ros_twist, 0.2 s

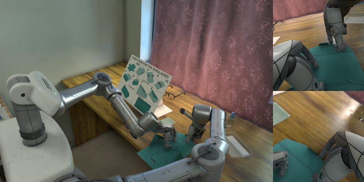R 747 -48 769, -34 7 -94, 92 21 -32, 25, tips 15 23 122, 16 81 125, 6 47 80, -11 43 71. L 666 -6 753, 13 -36 -93, -94 -35 0, 22, tips 15 -22 120, 18 -74 122, 7 -47 78, -11 -44 70. Base. Camera 12 -553 1565, 51 69 -51, 81 -59 2

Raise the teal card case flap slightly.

right_twist: {linear: {x: -0.020, y: -0.001, z: 0.039}, angular: {x: 0.10, y: 0.03, z: -0.05}}
right_gripper: {position: 0.022}
right_thumb: {thumb_x: 0.000, thumb_y: 0.000, thumb_z: 0.000}
right_index: {index_x: 0.002, index_y: -0.005, index_z: 0.000}
right_middle: {middle_x: 0.000, middle_y: 0.000, middle_z: 0.000}
right_ring: {ring_x: 0.000, ring_y: 0.000, ring_z: 0.000}
left_twist: {linear: {x: 0.000, y: 0.000, z: 0.000}, angular: {x: 0.00, y: 0.00, z: 0.00}}
left_gripper: {position: 0.023}
left_thumb: {thumb_x: 0.000, thumb_y: 0.000, thumb_z: 0.000}
left_index: {index_x: 0.000, index_y: 0.000, index_z: 0.000}
left_middle: {middle_x: 0.000, middle_y: 0.000, middle_z: 0.000}
left_ring: {ring_x: 0.000, ring_y: 0.000, ring_z: 0.000}
cmd_vel: {linear: {x: 0.000, y: 0.000}, angular: {z: 0.00}}
